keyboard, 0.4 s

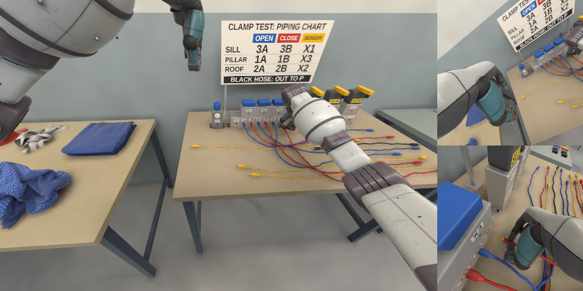R 382 500 747, -29 93 23, 96 29 6, 1, tips 25 42 133, 28 70 136, 9 56 80. L -58 101 425, 0 100 0, 7 0 -100, 13, tips 24 -34 133, 26 -81 135, 8 -55 93. Base. Head -4 40. Camera 530, 0 64 77, 100 0 0

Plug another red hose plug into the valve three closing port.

R> a2 r1 w25 x1 index 0 -1 0 L> x1
